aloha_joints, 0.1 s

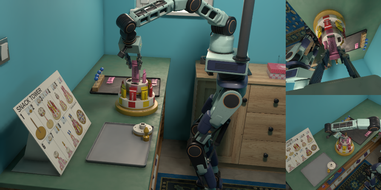R joints -61 60 -18 50 -7 97 138, 429 379 1017, 1 -57 -82, 100 2 0, 35. Torso joints 397. Base. Camera 4 1904 1518, 22 -90 -39, -97 -25 2
[-1.071, 1.045, -0.321, 0.878, -0.125, 1.698, 2.404, 0.25, 0.397, 0.000, 0.000, 0.000]

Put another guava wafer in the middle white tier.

[-1.069, 1.051, -0.320, 0.872, -0.124, 1.699, 2.404, 0.23, 0.397, 0.000, 0.000, 0.000]
